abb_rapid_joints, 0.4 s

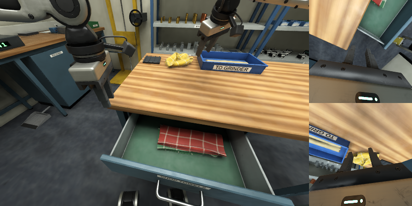R joints 122 36 -110 72 -80 79 7, 599 -244 974, 40 -2 -92, -41 89 -20, 46. L joints 128 37 -108 114 120 -84 -19, 365 124 912, 0 0 -100, -100 -2 0, 31. Torso joints 237. Base. Head -3 43. Camera 123 -4 1115, 73 -4 -68, -5 -100 0
T_ROB_R: MoveAbsJ [122.0,35.5,-110.2,71.6,-79.5,78.8,7.1], vmax, fine, tool0;
T_ROB_R: g_MoveTo 46.4;
T_ROB_L: MoveAbsJ [128.0,37.5,-108.3,113.5,119.6,-84.3,-19.3], vmax, fine, tool0;
T_ROB_L: g_MoveTo 31.1;
Set_torso [236.9];
Set_base [0.0,0.0,0.0];
Set_head [-2.8,43.0];

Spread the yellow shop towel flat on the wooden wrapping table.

T_ROB_R: MoveAbsJ [115.5,29.3,-110.0,56.7,-82.9,69.6,15.6], vmax, fine, tool0;
T_ROB_L: MoveAbsJ [128.0,37.5,-108.3,113.5,119.6,-84.4,-19.4], vmax, fine, tool0;
Set_base [-0.2,0.2,0.0];
Set_head [-2.7,43.0];
